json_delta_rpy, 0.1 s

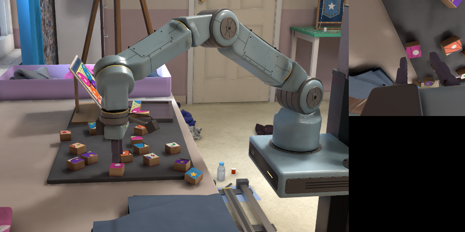R 634 317 64, 0 0 -100, -17 -99 0, 44. Camera 625 1346 482, -12 -95 -30, -99 12 1

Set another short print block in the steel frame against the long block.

{"arm": {"position": {"x": 0.1, "y": 0.4, "z": -1.1}}}
